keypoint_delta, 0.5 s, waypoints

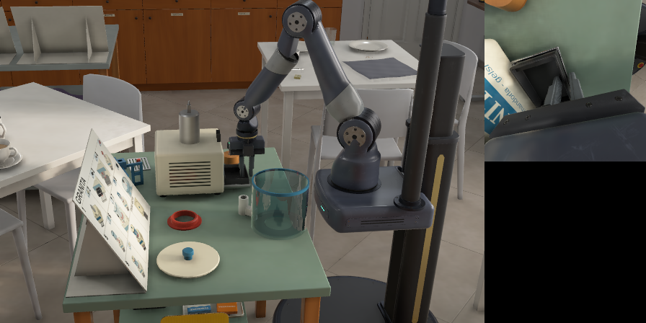R 26 922 1874, 0 100 -2, 99 0 12, 18. Base. Camera 951, 1 43 90, 100 -1 0

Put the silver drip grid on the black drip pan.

R495400502480500495516501502 B500500500
